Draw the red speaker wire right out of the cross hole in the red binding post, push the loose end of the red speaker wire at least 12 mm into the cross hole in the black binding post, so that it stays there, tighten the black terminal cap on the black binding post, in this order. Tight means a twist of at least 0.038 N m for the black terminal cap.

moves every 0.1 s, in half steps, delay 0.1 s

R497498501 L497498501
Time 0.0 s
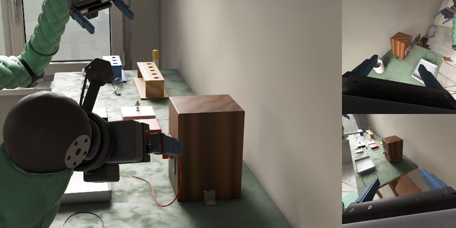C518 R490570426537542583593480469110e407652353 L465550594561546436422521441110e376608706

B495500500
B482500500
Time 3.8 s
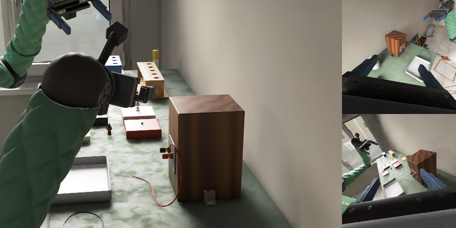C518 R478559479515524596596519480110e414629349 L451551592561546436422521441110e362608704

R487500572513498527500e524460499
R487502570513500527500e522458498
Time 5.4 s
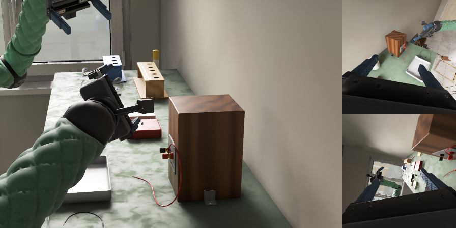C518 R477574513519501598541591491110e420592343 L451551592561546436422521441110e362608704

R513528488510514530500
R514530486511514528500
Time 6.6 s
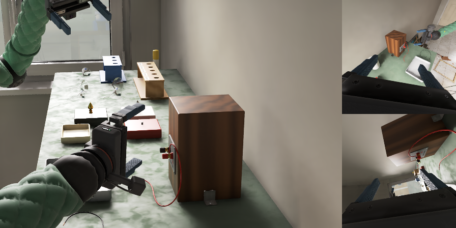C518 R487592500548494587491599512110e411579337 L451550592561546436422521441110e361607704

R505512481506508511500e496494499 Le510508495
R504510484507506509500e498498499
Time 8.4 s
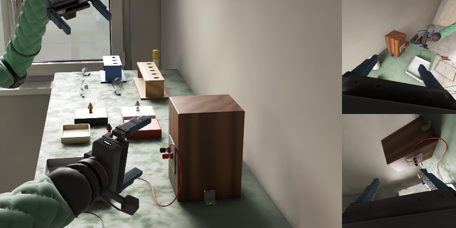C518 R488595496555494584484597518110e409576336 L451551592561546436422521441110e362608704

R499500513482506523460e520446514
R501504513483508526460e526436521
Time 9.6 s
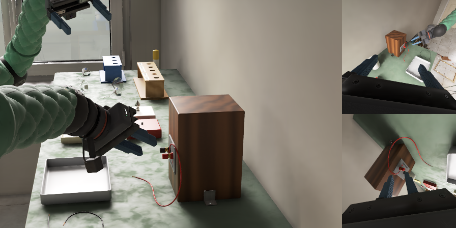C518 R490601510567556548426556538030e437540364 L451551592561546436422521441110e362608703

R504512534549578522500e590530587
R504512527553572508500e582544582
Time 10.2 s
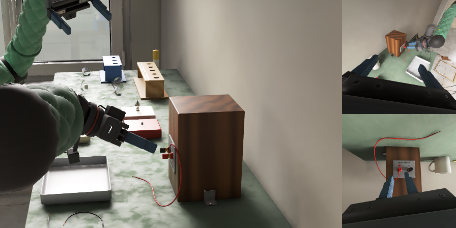C518 R492605518586547521471511595030e459551387 L451551592561546436422521441110e362608703

R502500505520522493500
R502498501512512496500
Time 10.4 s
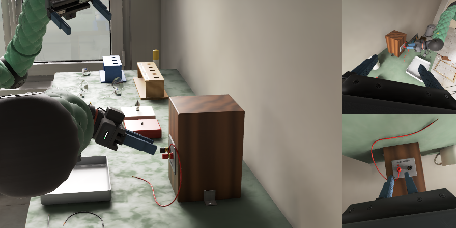C518 R493605519589542516481503598030e461553390 L451551592561546436422521441110e362608703

R501498498
hold
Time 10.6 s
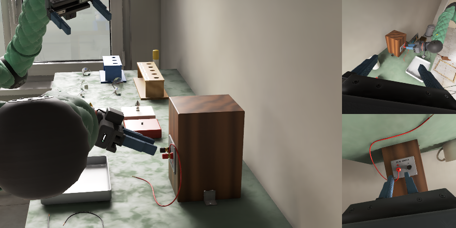C518 R493606520590541514485500599030e462554391 L451551592561546436422521441110e362608703

hold
hold
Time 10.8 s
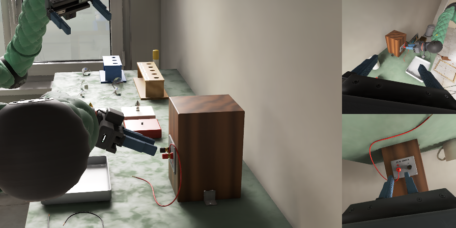C518 R493606520590541514485500599030e462554391 L451551592561546436422521441110e362608703

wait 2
R500498496
hold
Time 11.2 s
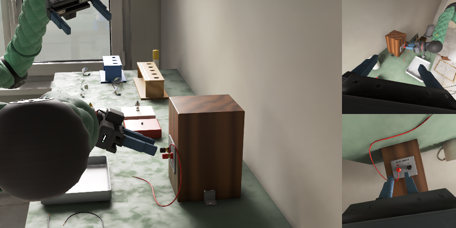C518 R493606520590541514485500599030e462554391 L451551592561546436422521441110e362608703

hold
hold
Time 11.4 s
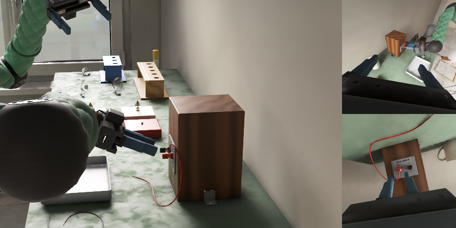C518 R493606519590541514485500599030e462554390 L451551592561546436422521441110e362608703

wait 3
R508500501
R521502502500502500500
R527502502
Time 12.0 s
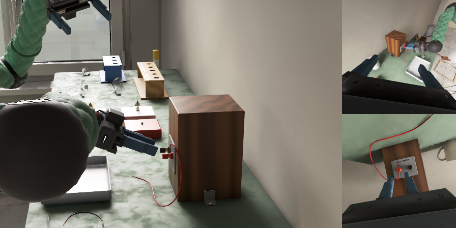C518 R494606520590541514485500599030e462555391 L451551592561546436422521441110e362608703

R526500504e505502510
R523498502
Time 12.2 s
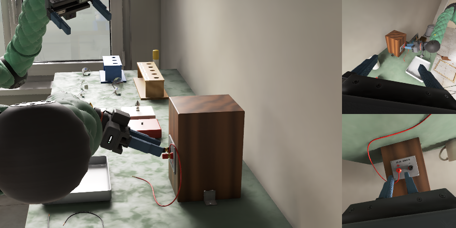C518 R498606520590541513486500599030e462555391 L451551592561546436422521441110e362608703

R519496501
R513496501
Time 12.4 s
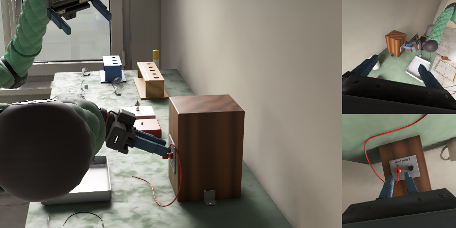C518 R500607521590541513486500599030e462555391 L451551592561546436422521441110e362608703

R509498499
R503498499
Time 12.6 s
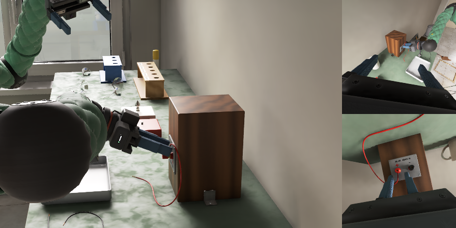C518 R501606521590541513485500599030e462555391 L451551592561546436422521441110e362608703

hold
R499496497500502500470
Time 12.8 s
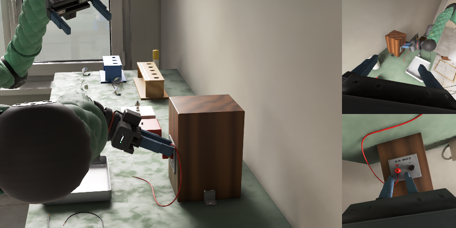C518 R502607521590541513485500599030e462555391 L451551592561546436422521441110e362608703

hold
R498498499
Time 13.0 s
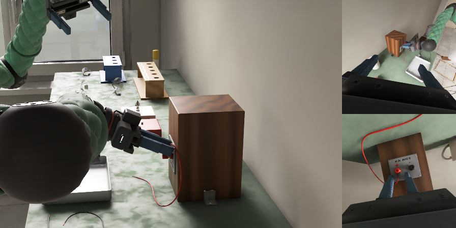C518 R502606521590541513486500599013e462555392 L451551592561546436422521441110e362608703

hold
hold
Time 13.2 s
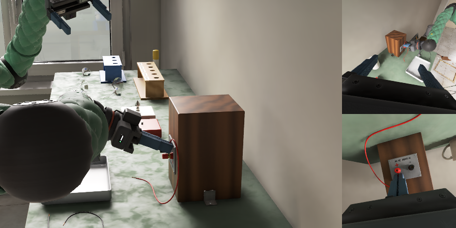C518 R502606521590541512486500599001e463555392 L451551592561546436422521441110e362608703

hold
hold
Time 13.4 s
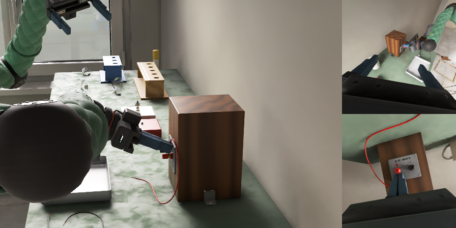C518 R502606521590541512486500599001e463555392 L451551592561546436422521441110e362608703

R499494497
R499490497
R499486497
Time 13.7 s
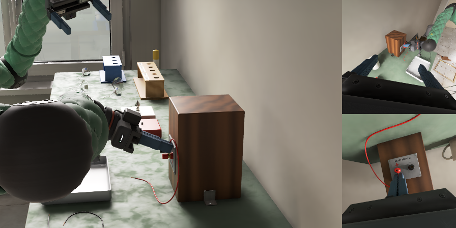C518 R502606521590541512486500599001e463555392 L451551592561546436422521441110e362608703

R499484497
R499482497e499490502
